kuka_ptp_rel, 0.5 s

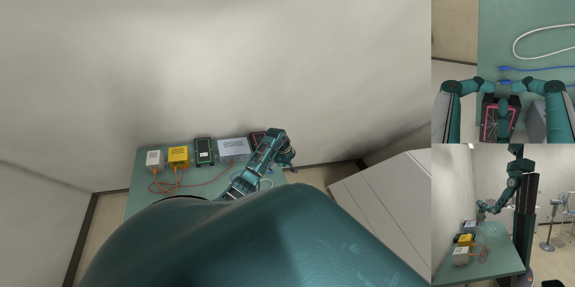R joints 74 31 78 -37 -90 -119, 148 -490 78, -1 0 -100, 78 63 -1, 30, tips 0 -23 138, 20 12 138, -20 12 138. Torso joints 721. Base. Head -38 57. Camera 85 -43 783, 43 -33 -84, -61 -79 0

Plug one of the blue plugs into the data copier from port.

GRIP(147.8)
SET_thumb({thumb_x 0.0, thumb_y -52.8, thumb_z 9.4})
SET_index({index_x 46.4, index_y 27.4, index_z 9.0})
SET_middle({middle_x -46.5, middle_y 27.0, middle_z 9.0})
